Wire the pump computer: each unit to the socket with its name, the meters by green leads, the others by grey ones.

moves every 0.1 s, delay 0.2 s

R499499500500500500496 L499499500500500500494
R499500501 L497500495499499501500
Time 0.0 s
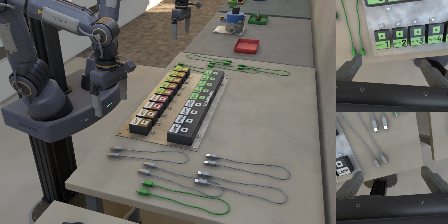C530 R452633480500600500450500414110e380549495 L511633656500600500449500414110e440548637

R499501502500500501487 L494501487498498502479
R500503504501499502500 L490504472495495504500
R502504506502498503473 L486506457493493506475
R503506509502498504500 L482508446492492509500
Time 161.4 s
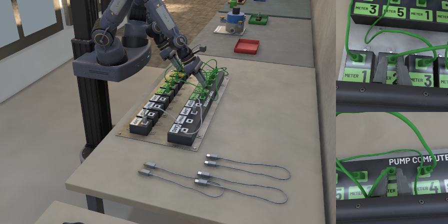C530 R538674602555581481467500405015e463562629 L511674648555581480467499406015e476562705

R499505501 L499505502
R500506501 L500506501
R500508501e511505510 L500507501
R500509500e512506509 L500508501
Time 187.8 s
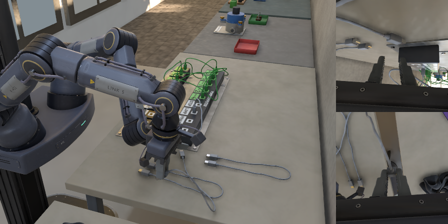C530 R491653425492600504460500408015e421578444 L508679495562558554434500576027e455597524

L499506503488471503500e510524501
L499507503486468504500e512527503
L498509502484466505500
L498509500483465506500
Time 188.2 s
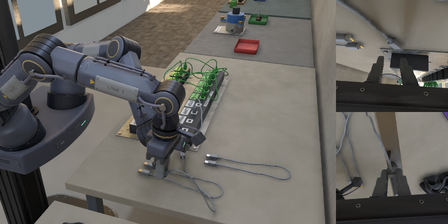C530 R491653425492600504460500408015e421578444 L508682496538568563412507546030e458604523

L498510499483466508500
L498511500486474507500
L499511500491485504500
L499510500496493502500
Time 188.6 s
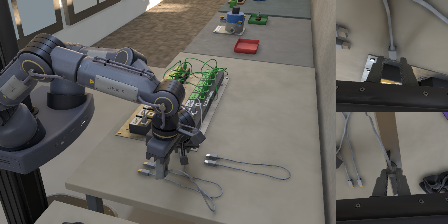C530 R491653425492600504460500408015e421578444 L508686495502584555400503499030e463615525

L499508501
L499505501500500500500
L499501501500501499470
hold
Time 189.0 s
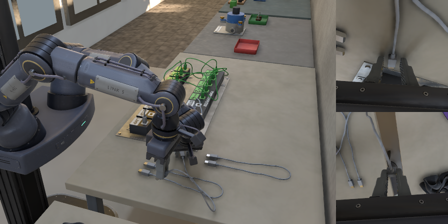C530 R491653425492600504460500408015e421578444 L508690495494587550401500489030e464620526

L499499502
hold
hold
hold
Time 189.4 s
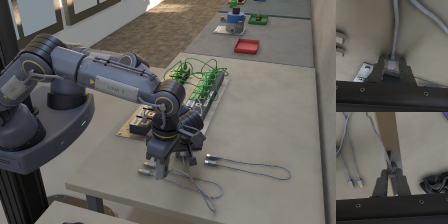C530 R491653425492600504460500408015e421578444 L508690495495587550401500489019e464620526

L498498501
L494492502
L488484503
L478480505
L466480506
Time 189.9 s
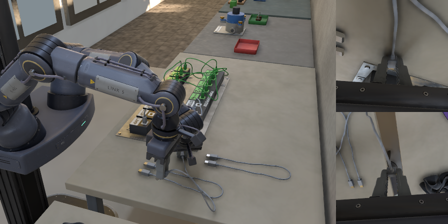C530 R491653425492600504460500408015e421578444 L507689495495587550401501489015e464618527

L450487509e503464522
L438494511
L433499512
L432500511
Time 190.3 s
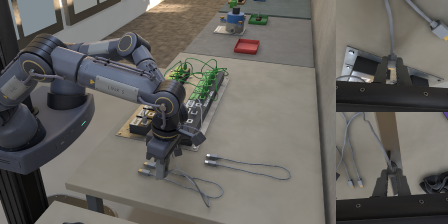C530 R491653425492600504460500408015e421578444 L497683497496587550401501490015e465603534

L436501511
L442504510e495489501
L456511508
L473517504
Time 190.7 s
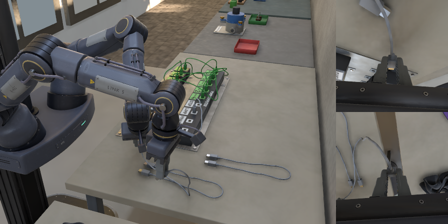C530 R491653425492600504460500408015e421578444 L467682501496587550401501490015e463591539

L484518503
L490515502500500501512
L494508502
L498502501
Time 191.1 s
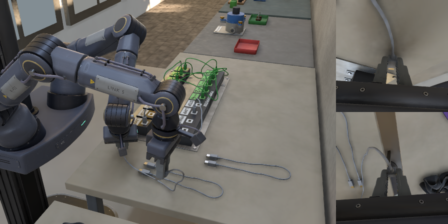C530 R491653425492600504460500408015e421578444 L454688503495587550401501489015e462591537

hold
L500499500501500500500
L500498498506500500500
L500498497513500501500
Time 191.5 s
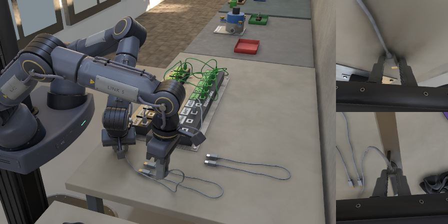C530 R491653425492600504460500408015e421578444 L452690503495586550401500490027e462593537

L500498498520500502500
L499498500525500502500
L499498501523500502500
L498498502518500502500
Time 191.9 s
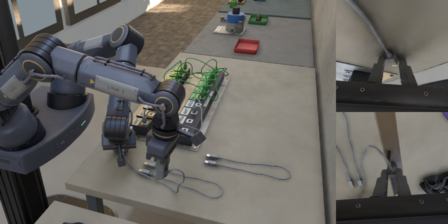C530 R491653425492600504460500408015e421578444 L453690502493577564401500489027e460599528

L499498502510500501500
hold
hold
hold
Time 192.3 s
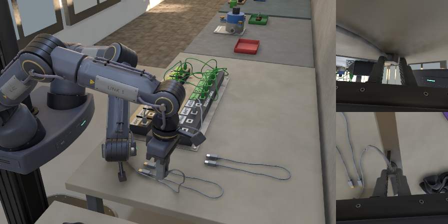C530 R491653425492600504460500408015e421578444 L452689502491557581401500489027e455609518

hold
hold
L500500499500489500500e497500497
L500501496500478500500
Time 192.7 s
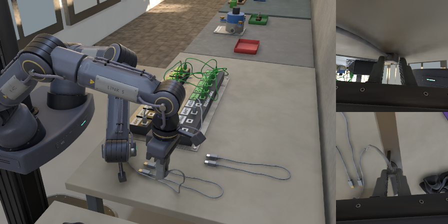C530 R491653425492600504460500408015e421578444 L452689502491557582401500489027e455609518

L500501494499473499500
L500501495500473500473
L499499497500483500500
hold
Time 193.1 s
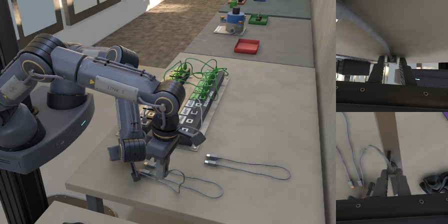C530 R491653425492600504460500408015e421578444 L452689500468558575408500461027e456611518

hold
R499499502 L500498502
R500498504499500499500 L502492505497500499500
R502497508499500497500 L505483509494499498500
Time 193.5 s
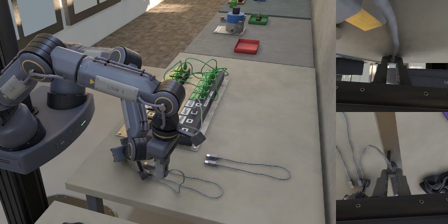C530 R491653425492600504460500408015e421578444 L452689500460557572413500451015e458612520

R504495513498499495500 L512470517488498497500
R506493518497499493500e492489504 L518460524482496495500
R509491524496499490500 L523455530477494491500
R511490529495499488500 L525452531474492488500
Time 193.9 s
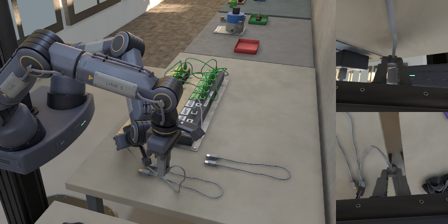C530 R492652429497600502460500408015e420576445 L456681504461567563413497450015e461602528

R511488533495498487500 L527451532472491486500
R512487534494498486500 L529450532471489483500
R512488533494499486500 L529451531473488481500
R513488533495499486500 L530450531474487479500
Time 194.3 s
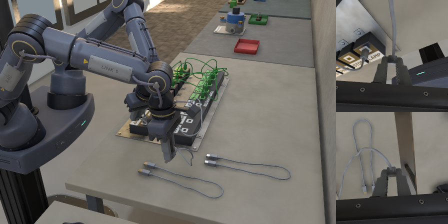C530 R497648441514599495462501407015e414568449 L467662517470591529419492442015e459574560

R513487533495498486500 L531452532475486477500
R512487533495498487500 L532459534478486478500
R512487533494498486500 L535472540483484480500
R512488532495499486500 L538485546487482482500
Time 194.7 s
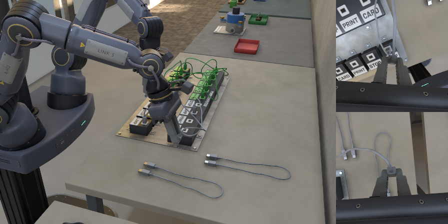C530 R503643454533593488465501406015e410561456 L479642530499599490429492430015e438556590

R512488532495499487500 L541492553489480482500
R511487530495499488500 L542495555492480482500
R509489526495498489500 L541497555494481483500
R506492520496499491500 L538497551497483484500
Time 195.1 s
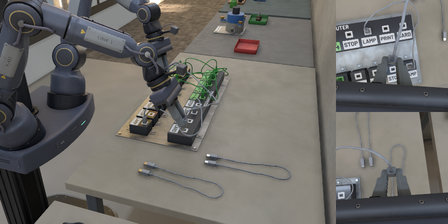C530 R507639466549586483466501406015e407557466 L493637547525594476444494417015e418551601

R504494514498499494500 L529498541498487487500
R502496509499499496500 L519498527499492491500
R501497503 L509498513500496495500
hold
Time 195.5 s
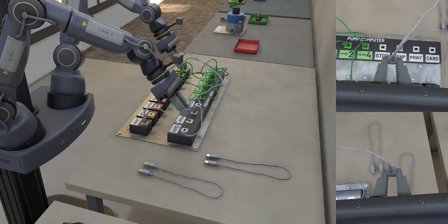C530 R510635476560577480468500405015e406555474 L509636569552583480466499406015e413550603

hold
hold
hold
hold
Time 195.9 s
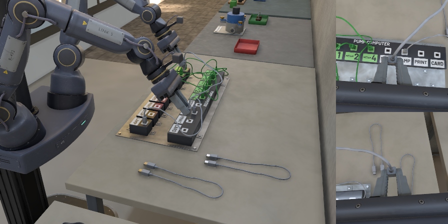C530 R511635476561577480468500405015e406555475 L511635571555582482468500405015e413550603

L499499498
R498499498 L498499497
hold
R499500498
R499500499
hold
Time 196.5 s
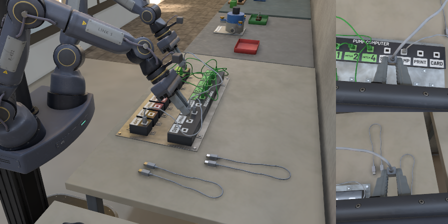C530 R511635476561577480468500405015e406555475 L511636571555582482468500405015e413550603

hold
B498502500
B491510500
B481522500
L498498503 B471533500
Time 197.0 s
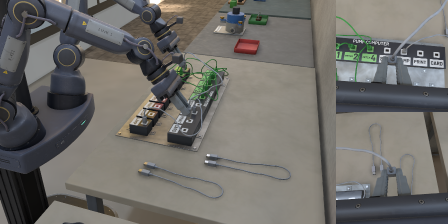C530 R511635476561577480468500405015e406555475 L511636571555582482468500405015e413550603

B465539500
R499499502499501500500 B465539500
B469535500
B479524500
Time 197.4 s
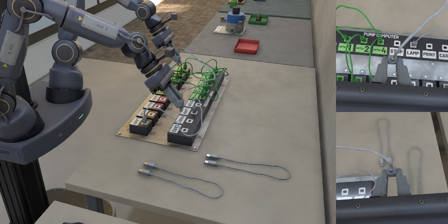C530 R504635491561577480469500405015e399555489 L504635586555582482468500405015e406550618

B490511500
hold
hold
hold
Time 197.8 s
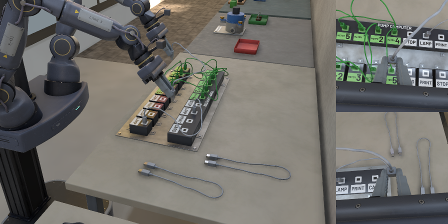C530 R499635505561576478468499405015e394555503 L499635600555582481468500405015e401550631

hold
hold
hold
hold
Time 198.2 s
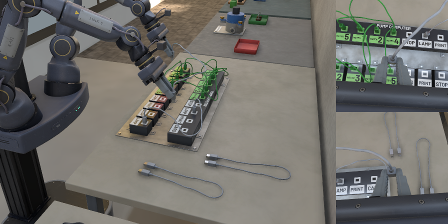C530 R499635504561577479468499405015e394555503 L499635598554582482468500405015e401550631

R499504504 L498502498
R499509509 L496506496
R500517517 L493512493
R501524524 L491517489
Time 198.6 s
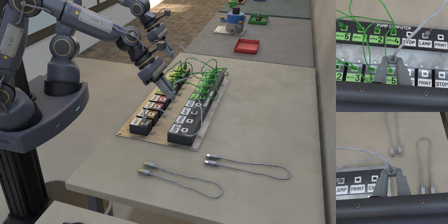C530 R499637505561577479468500405015e395555503 L499636598555582482468500405015e401550631

R502530530500500499500 L489521485
R502531532 L487523481
R503534533 L485524476
R505536531500500499500 L484525473
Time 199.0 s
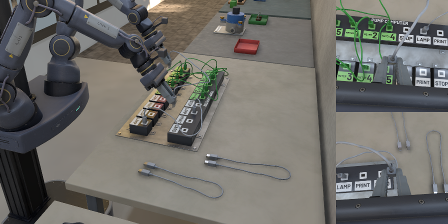C530 R500647515561576479468500405015e399558512 L496644593555582482468500405015e404550630

R507537526 L485525472
R508536523 L485525472
R509531518 L486524474
R511522513 L488524476e522505479
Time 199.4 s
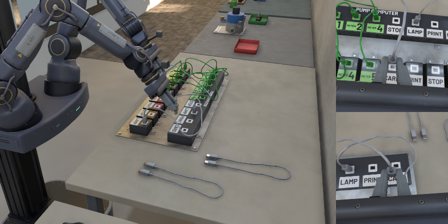C530 R503662527561576478467499405015e406566527 L490654583555582482468500405015e411551625

R513516510 L489524478e527510489
R515512509 L491524479499500499500
R519506509 L491523479
R519501508 L493518481
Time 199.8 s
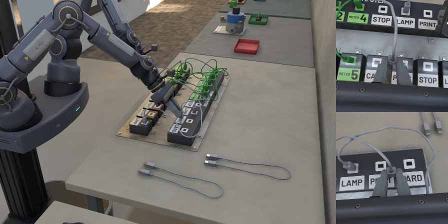C530 R508672533562576478467500405015e413575534 L485665573554582482468500405015e420553617

R515499505 L494512487
R508499503 L496506493
hold
hold
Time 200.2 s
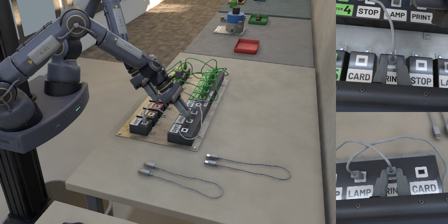C530 R515673536561576478467500405015e418581533 L483672566555581481467500405015e430558614

R499499500
hold
hold
hold
